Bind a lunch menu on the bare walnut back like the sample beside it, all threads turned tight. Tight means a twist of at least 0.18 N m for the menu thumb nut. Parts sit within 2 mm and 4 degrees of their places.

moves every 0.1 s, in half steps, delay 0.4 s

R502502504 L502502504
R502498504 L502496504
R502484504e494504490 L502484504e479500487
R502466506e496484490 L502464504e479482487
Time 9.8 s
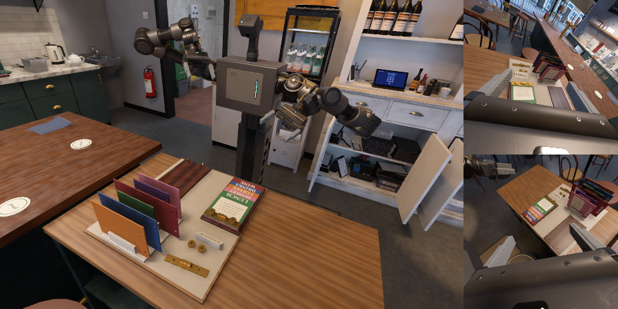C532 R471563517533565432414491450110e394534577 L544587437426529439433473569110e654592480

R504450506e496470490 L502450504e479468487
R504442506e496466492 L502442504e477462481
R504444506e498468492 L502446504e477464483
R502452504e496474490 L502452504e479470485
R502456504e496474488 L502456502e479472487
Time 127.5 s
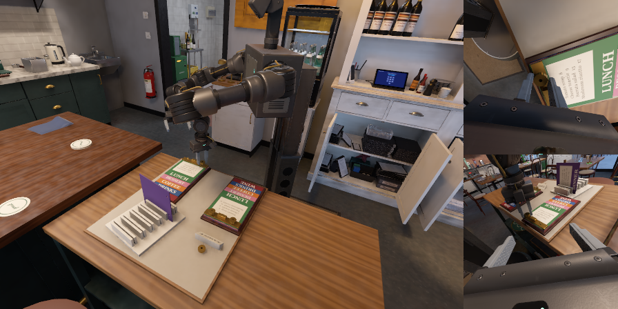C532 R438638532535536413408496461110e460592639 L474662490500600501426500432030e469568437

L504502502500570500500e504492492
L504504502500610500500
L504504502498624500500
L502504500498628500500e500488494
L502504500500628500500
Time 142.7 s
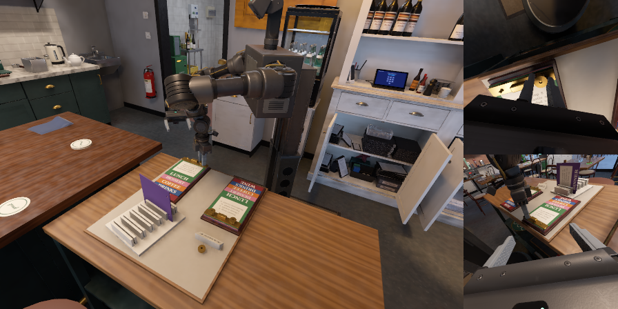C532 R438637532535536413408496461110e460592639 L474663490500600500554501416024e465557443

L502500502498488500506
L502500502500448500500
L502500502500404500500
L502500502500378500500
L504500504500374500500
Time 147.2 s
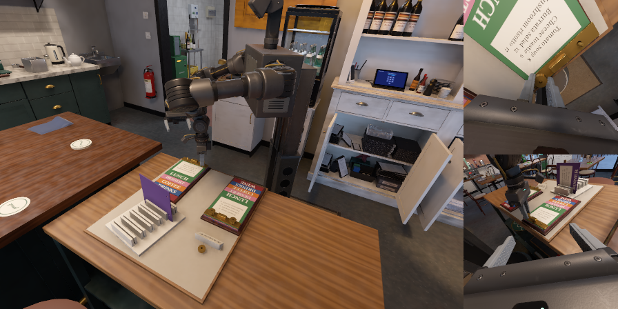C532 R438638532535536413408496461110e460592639 L474663490501600500512500599023e466558443

L504502502500628500500
L504502502500630500500
L504502502500630500500e507510478
L504502502500630500500
L504502502500628500500
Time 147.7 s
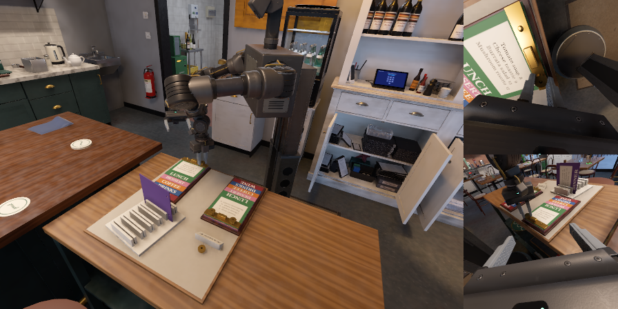C532 R438637532535536413408496461110e460592639 L474663490500600499594500533023e465557444

L504502502500620500500
L504502502500580500500
L504502502500536500500
hold
hold
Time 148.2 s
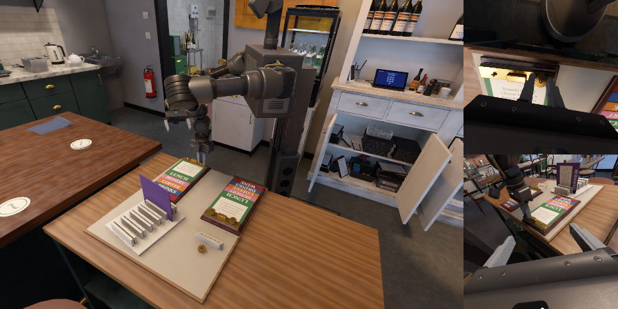C532 R438637532535536413408496461110e460592639 L474663490499600500571500430023e465557444

L504502502500496500510
L504502502500486500507
L504502502500446500500
L502500502500404500500
L500500504500378500500e507512480
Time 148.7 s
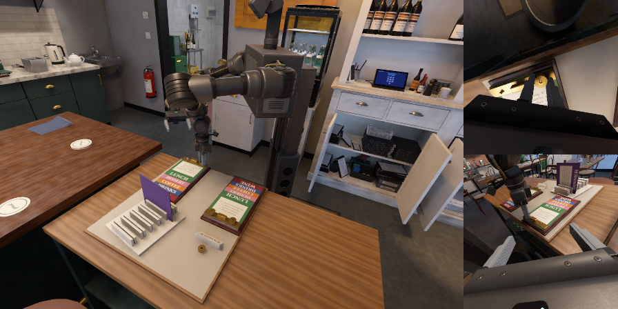C532 R438638532535536413408496461110e460592639 L474663490499600500552500415023e465556444

L502500504500372500500
L504500504500372500500
L504500502500374500500
L502500502500372500500e509512482
L502502502500370500500
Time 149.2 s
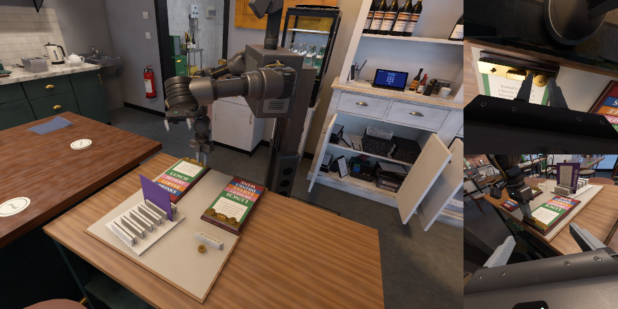C532 R438638532535536413408496461110e460592639 L474663490500600500597500475030e466559442

L502502504500372500500
L504502504498372500500
L502500504498374500500e507512486
L504500504498374500500
L502500504500374500500
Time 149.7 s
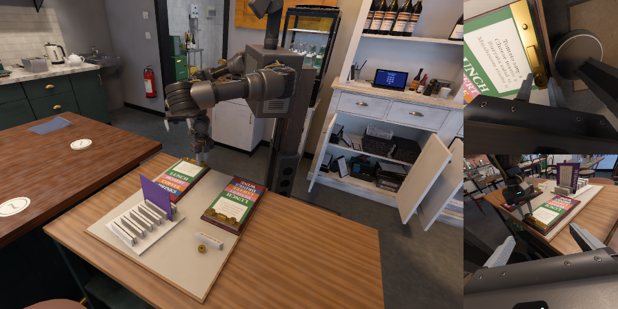C532 R438637532535536413408496461110e460592639 L474663490500600500566499575030e467563439

L504502502500372500500e509510480
L504502502500374500500
L504500502500372500500
L502500504500372500500
L502500502498372500500
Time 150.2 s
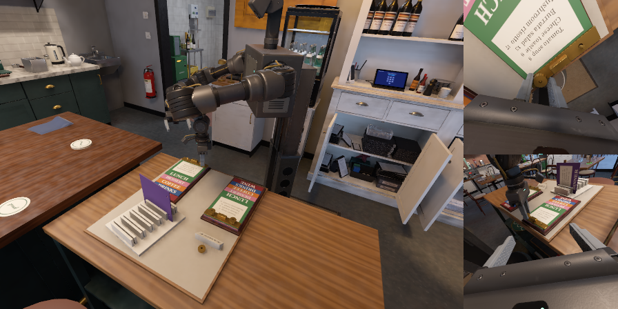C532 R438638532535536413408496461110e460592639 L474663490500600500453500589030e469566438

L502500504498372500500e506508488
L502500504500372500500e500486494
L502500504500374500500
L502500502500374500500e506500488
L504502502500372500500
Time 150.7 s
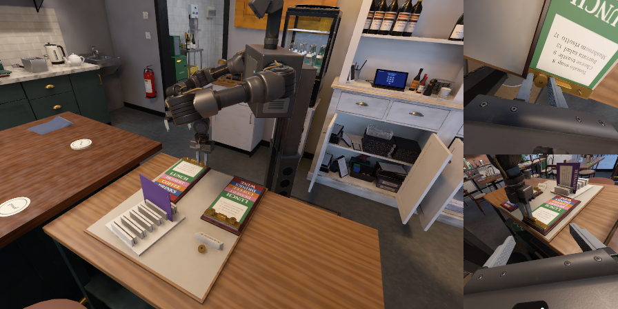C532 R438638532535536413408496461110e460592639 L474663490500600500400500497030e470570436

L504502502500380500470
L504500502500420498500
L502500502500470500500
L504500504500540500500e502490492
L502500504500594500500
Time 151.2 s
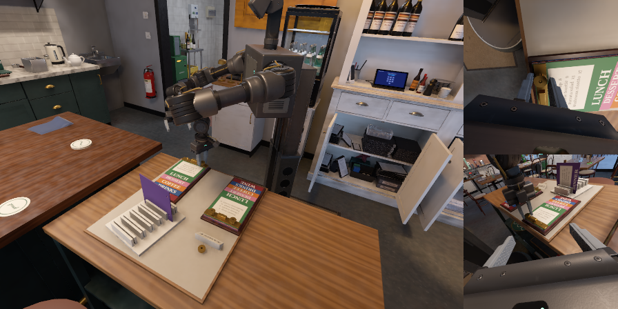C532 R438638532535536413408496461110e460592639 L474663490499600500446500416030e470570436

L502500504498624500500
L502500504500628500500
L504500504500628500500e500486496
L504500504500628500500
L504500504500630500500e498482498
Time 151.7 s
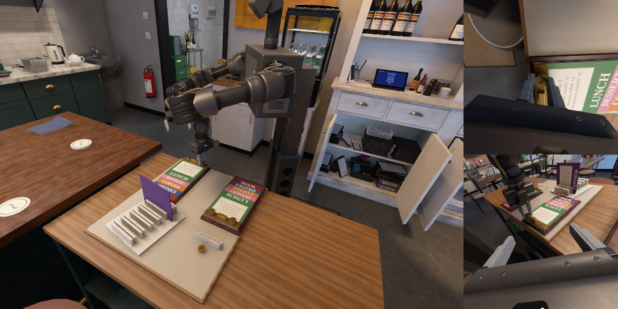C532 R438638532535536413408496461110e460592639 L474663490500600501419500442024e469569437

L504500504500630500500
L504500504500628500500
L504500504500630500500e500488496
L504500504500630500500
L504502504500630500500e498484500
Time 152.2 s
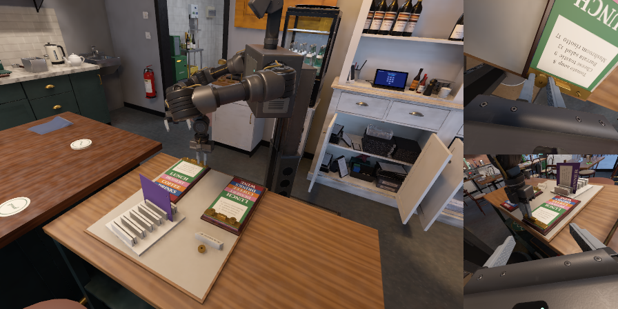C532 R438638532535536413408496461110e460592639 L474663490501600500412500547024e468565438

L504502504500628500500
L504502504502628500500
L504502504502628500500e500482496
L504502502500630500500
L504502502500630500500
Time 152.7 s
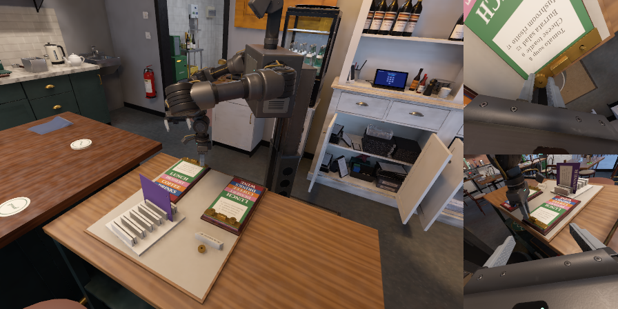C532 R438638532535536413408496461110e460592639 L474663490501600499504501600024e467561441

L504502502500630500500
L504502502500628500500
L504502502500630500500e505504486
L504502502500630500500
L504502502500630500500
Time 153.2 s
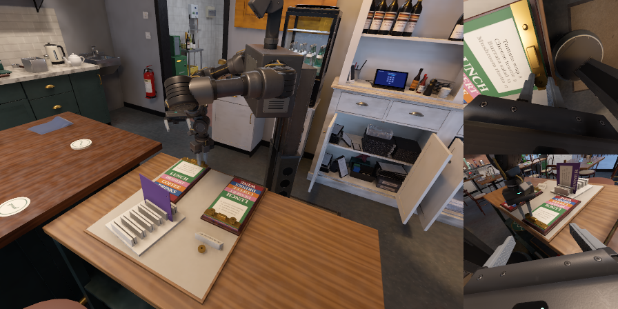C532 R438638532535536413408496461110e460592639 L474663490500600500591500541024e466558443

L504502502500632500500
L504500504500622500500
L504500504500580500500
hold
L502500502498508500500
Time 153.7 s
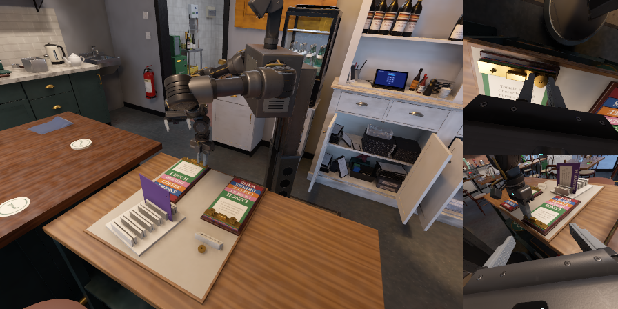C532 R438638532535536413408496461110e460592639 L474663490500600500576500435024e465557444

hold
hold
L502500502498502500510
L502500502498502500506
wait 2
L502498504
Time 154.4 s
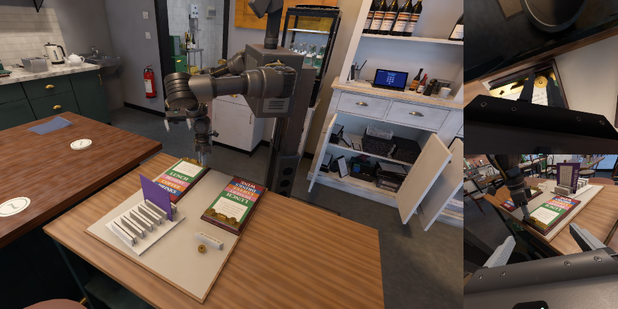C532 R438637532535536413408496461110e460592639 L474663490500600500550500413024e465556444

L502490504
L504480502
L504472502
L504466498500492502508
L502464488502478502500
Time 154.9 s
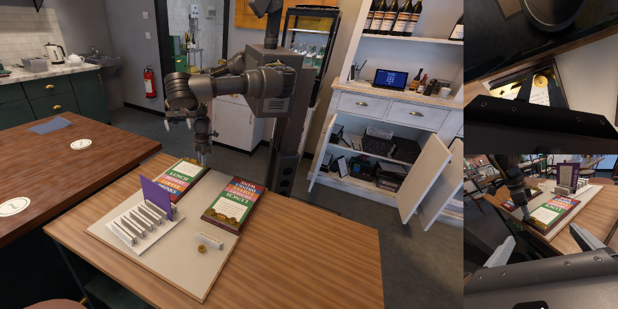C532 R438638532535536413408496461110e460592639 L474663490500600500549500413030e465555445

L501468470502460506500
L498470448502446512500
L499478428503434516500e544498404
L499484412503424520500e558506392
L500490404505420520500
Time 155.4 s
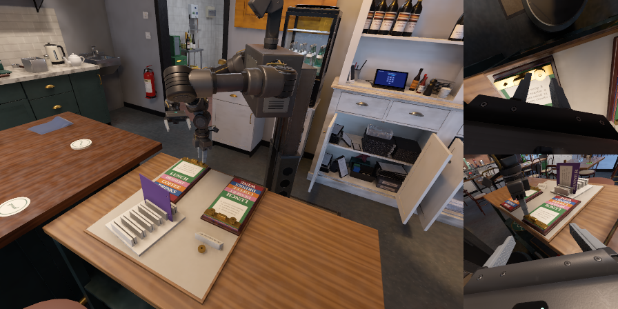C532 R438638533535535413408496461110e460592639 L473654487498600501561502421038e467548440

L500494402505420522500e574522389
L504498400503420520500e576524399
L508498400503418518500
L508494402505418516500
L512498401507418514500
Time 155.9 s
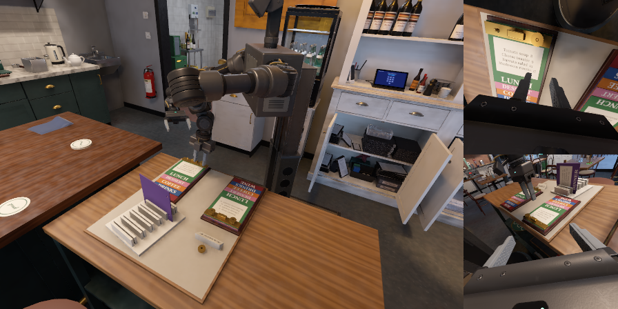C532 R438638532535536414408496461110e460591638 L472650465482598498595517473038e479549417

L516500399506418512500e597516422
L518500397508416512500e605520426
L520502397510416510500e602508436
L520500399512418512500
L520500403510420512500
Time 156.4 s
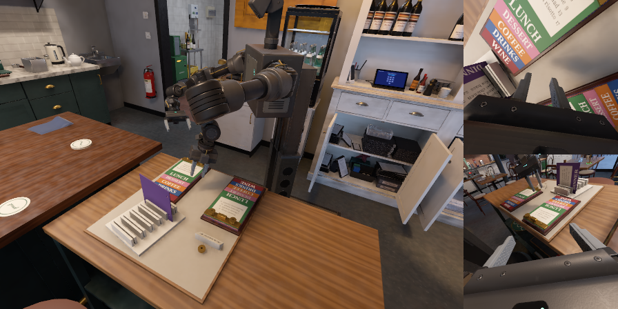C532 R438638533535536413408496461110e460592639 L474649439474596487586529542038e498551397

L522502403511420514500
L522502403511420516500
L524506401513418516500
L524508403513420518500
L522512403513420518500
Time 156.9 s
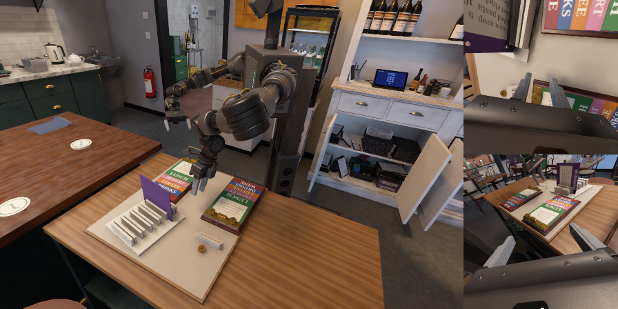C532 R438637532535536413408496461110e460592639 L478650415477595480540528587038e524552383

L522518407513422520500
L523526411513424520500
L521534425511430520500
L518538443509442518500
L513536463507456514500
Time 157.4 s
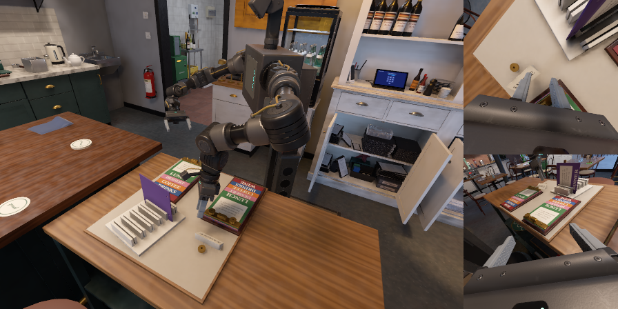C532 R438637532535536413408496461110e460592639 L483652389480595476470517594038e546555378

L509532480504468510500
L504522492502480506500
hold
L502502502500498502500
hold
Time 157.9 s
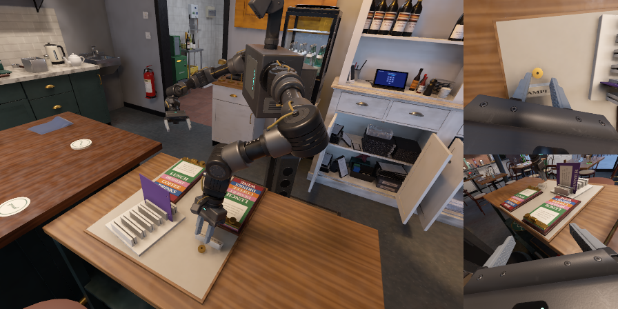C532 R438637532535536413408496461110e460592639 L487661373479594474425502566038e551557378

hold
L500514502500502500500
L498528498
L498536496
L498530496
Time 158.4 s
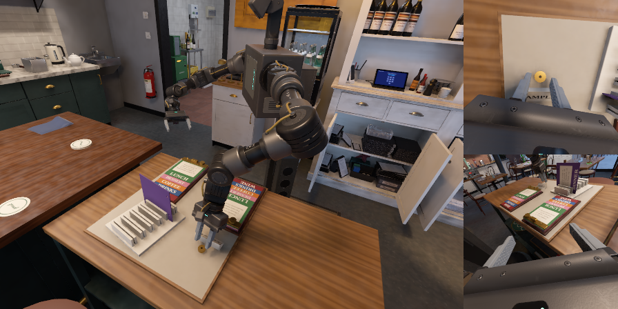C532 R438638532535536413408496461110e460592639 L487663372479594473421500561038e551557378

L500518500
L502506502
hold
L502500502498502500462
hold
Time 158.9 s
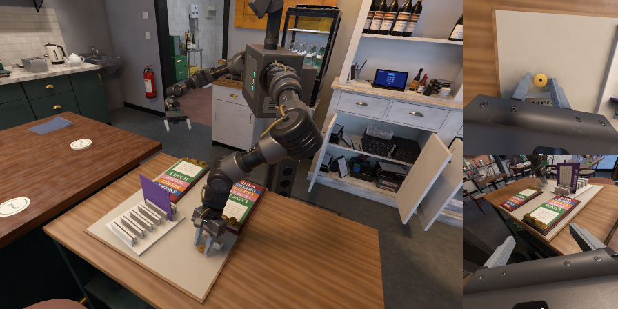C532 R438638532535536413408496461110e460592639 L486669371479594474422500562038e547560378

L502502502500500500500
hold
hold
hold
hold
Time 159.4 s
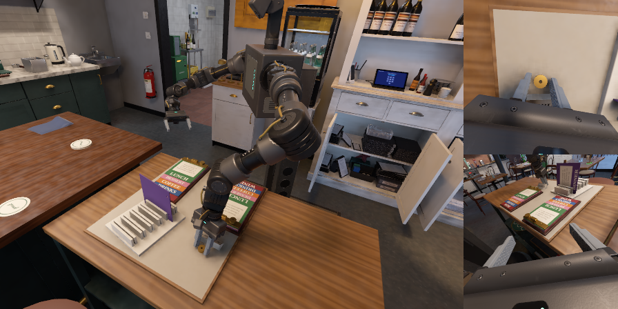C532 R438638532535536413408496461110e460592639 L486670371479594473422500563024e547560378

hold
L502482504
L502462504
L496442510500502500500
L493436520500506500500
L486436541498510500500
L478442561498516500500
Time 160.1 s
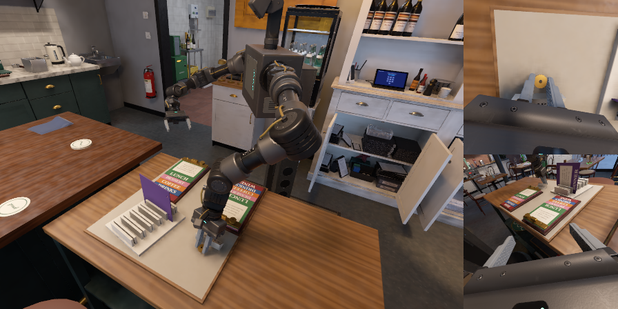C532 R438638532535536413408496461110e460592639 L486665371479594473422500563023e549559378

L473452583500520500500
L470462599500522498500
L470474609500524498500e422494505
L471480615500526500500e412492511
L473486615500526500500
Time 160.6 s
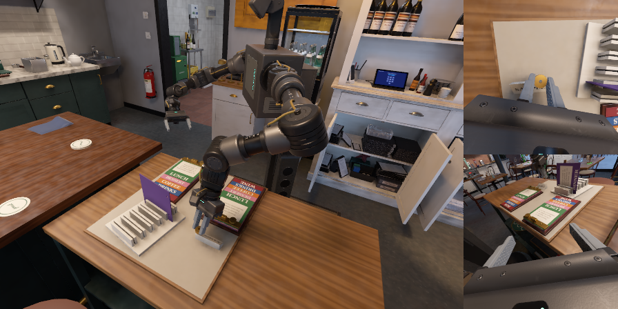C532 R438638532535536413408496461110e460592639 L481651385475594476430500572023e550555378

L475488615500524500500
L473490617500524500500
L473494617500524500500
L475496615500524498500e388502546
L475498617502526498500e392498552
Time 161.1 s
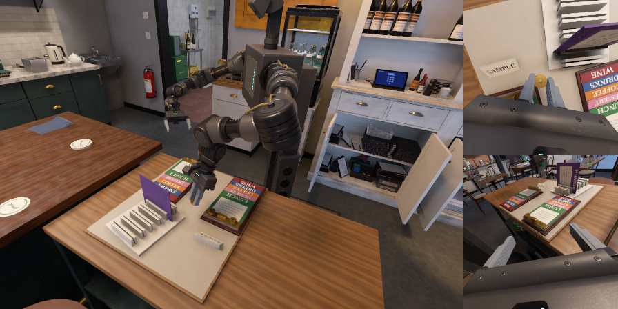C532 R438638532535536413408496461110e460592639 L473646412470594481447500585023e531554381

L475498617500526500500e392498564
L477500619500524500500
L477498619500524500500
L479502621500526500500
L479504619500526500500e417496585
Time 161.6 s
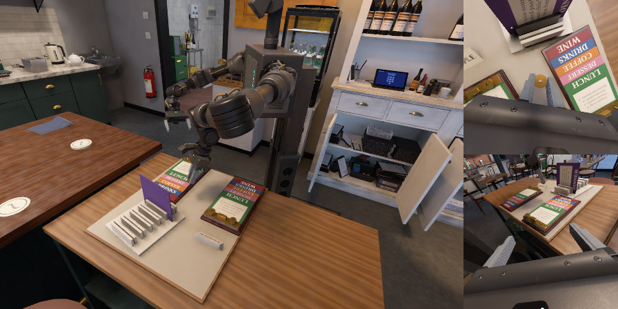C532 R438638532535536414408496461110e460592639 L467646438468594488465500594023e502554394

L479506617500524500500e424486593
L477506615500524500500e439494588
L477510617500524500500e449512580
L478516615502524500500e463524572
Re489496478 L480520609502522500500e471528567
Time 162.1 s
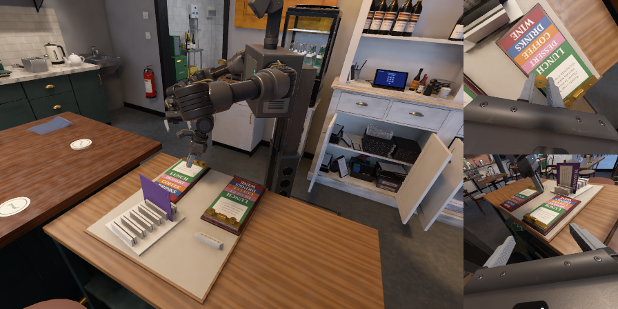C532 R438638532535536413408496461110e460592639 L459647469466594496488500599023e478553419

L484526593500520500500
L487528575500516500500
L496534550500510500500
L499526530500506502500
L503518514
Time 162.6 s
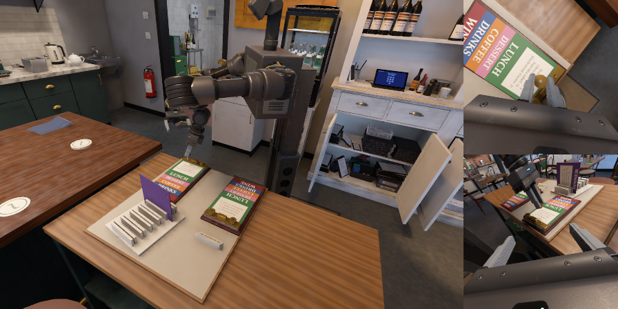C532 R438637532535535413408495461110e460592639 L454650493466594502506500600023e466556441

hold
hold
hold
hold
L504506502
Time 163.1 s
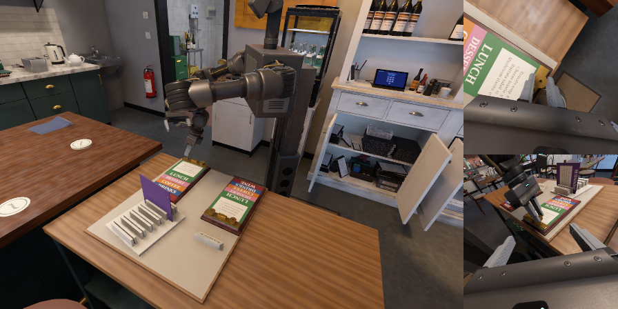C532 R438638532535536413408496461110e460592639 L453656500466594504511500599023e465562447

L504510502
L504512502
L504510502
hold
hold
hold
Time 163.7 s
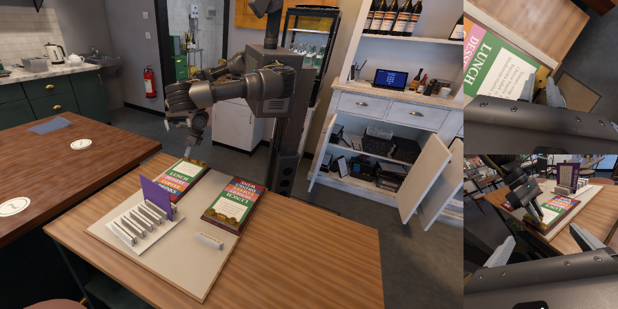C532 R438638532535536413408496461110e460592639 L453658500466594504511500599023e465564446

hold
L502502504
L502504504
L504508502
L504510502
L504510502
L504510504
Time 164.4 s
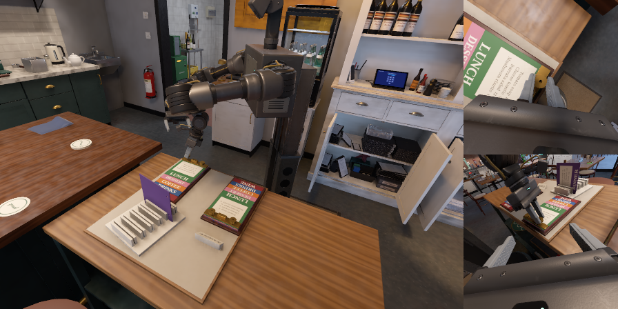C532 R438638532535536413408496461110e460592639 L452659500466594504511500599023e465565446

L504508504
L504506504
hold
hold
L502502504500500500510
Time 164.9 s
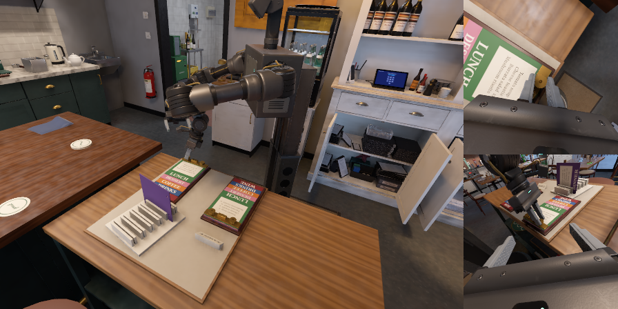C532 R438638532535536413408496461110e460592639 L453661500466594504511500599023e466567446

L502502504500500500507
hold
hold
L504502502498500490500
L506504502495500470500
L506504502494500456500
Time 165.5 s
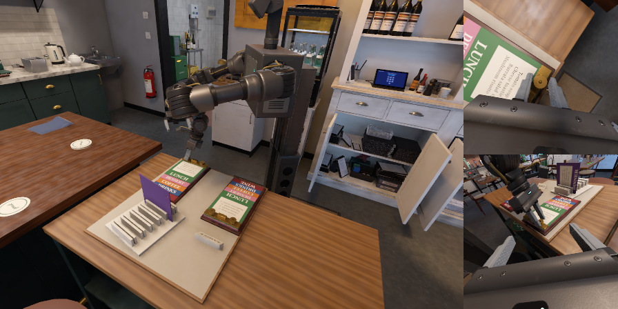C532 R438638532535536413408496461110e460592639 L452662500466594504511500599030e466567446

L506504502494500450500
L506502502498474460500
L504500502501428478500
L506500502502392494500e506518490
L506500502500378500500
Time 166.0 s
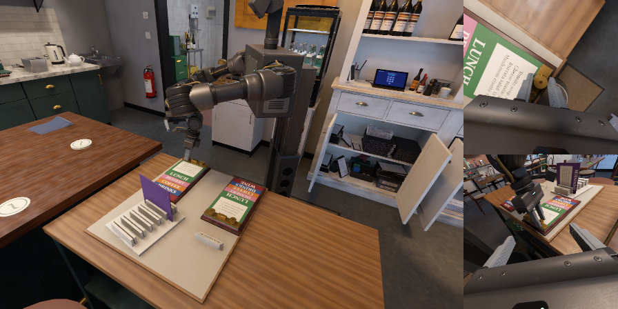C532 R438637532535536413408496461110e460592639 L453662500486599501512501599030e465565447

L504500502500376500500e502504496
L502500502500374500500
L502502504500374500500e500500500
L504502504498376500500e500500500
L504500504498376500500e500500500
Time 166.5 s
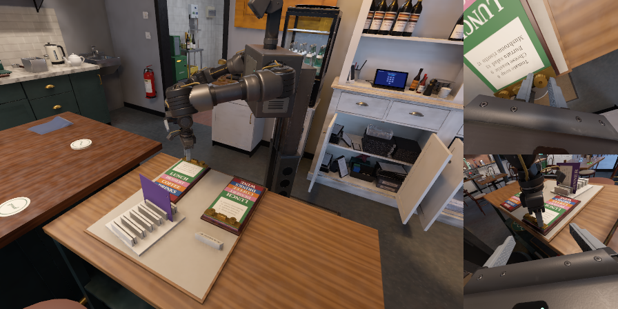C532 R438638532535536413408496461110e460592639 L453662500500600500442500582030e466568447

L504500502500376500500e500496498
L502500502500376500500
L502500500500374500500e502502496
L504502502500376498500e502504496
L502500502500378500500
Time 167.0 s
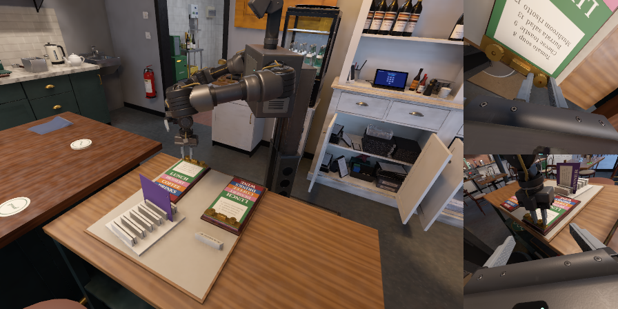C532 R438638532535536413408496461110e460592639 L453662500500600500401500487030e466567447

L502500504500400500470
L504500502500442500500
L504502502500506500500
L504502502500570500500e496484502
L502502502500610500500
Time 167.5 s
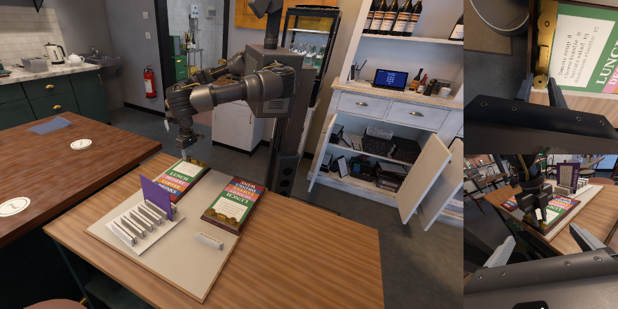C532 R438638532535536413408496461110e460592639 L453662500500600500464500407030e466570446

L502502502498626500500
L502502500500628502500e494474506
L502502500500628500500
L502502500500626500500
L502502500498626502500
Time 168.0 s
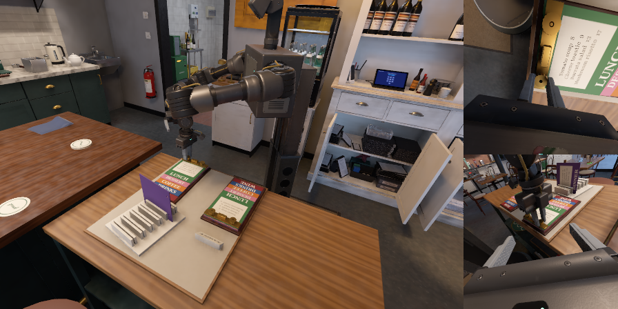C532 R438637532535536413408495461110e460592639 L453662500500600501433501426024e465566447

L500502500498626502500e494476512
L500502500500626502500
L500502500500628502500e495470514
L500502500500626502500
L500502500500626502500e496488510
